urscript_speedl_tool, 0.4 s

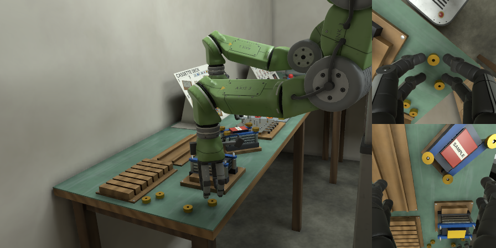R 98 314 1166, 0 100 0, 86 0 -50, 126, tips 18 -80 143, 18 80 143, -18 80 143, -18 -80 143. L 38 413 785, 0 100 0, 10 0 -99, 25, tips 18 21 147, 18 -21 147, -18 -21 147, -18 21 147. Base. Camera 464, -2 28 96, 100 7 0

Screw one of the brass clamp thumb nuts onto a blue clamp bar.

speedl(in_tool([0.000, 0.000, 0.000, 0.00, 0.00, 0.00]), a=5) # right
rq_move(0) # right
set_thumb([0.000, 0.000, 0.000]) # right
set_index([0.000, 0.000, 0.000]) # right
set_middle([0.000, 0.000, 0.000]) # right
set_ring([0.000, 0.000, 0.000]) # right
speedl(in_tool([-0.001, -0.005, 0.068, 0.00, 0.00, 0.00]), a=5) # left
rq_move(224) # left
set_thumb([0.000, -0.013, -0.005]) # left
set_index([0.000, 0.020, -0.006]) # left
set_middle([0.000, 0.019, -0.006]) # left
set_ring([0.000, -0.019, -0.007]) # left
set_base([0.000, 0.000, 0.000])
